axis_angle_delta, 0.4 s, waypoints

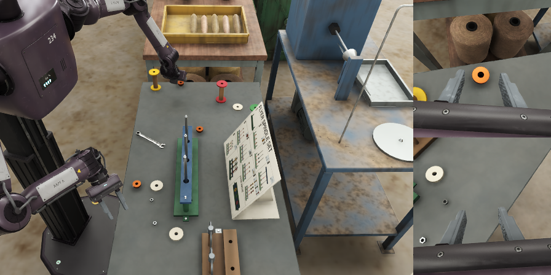R 337 -152 105, 55 -35 -76, -54 -84 0, 48. L 266 700 65, -3 70 -71, 100 4 0, 52. Base. Camera 789 -678 1124, -18 67 -72, 96 27 2

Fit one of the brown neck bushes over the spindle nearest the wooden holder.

right position: -3.7 15.9 -3.4; rotation: -0.33 -0.56 0.76 6.1
left position: 0.0 0.1 -0.1; rotation: 0.96 -0.24 -0.16 0.5
base: 0.0 0.0 0.0
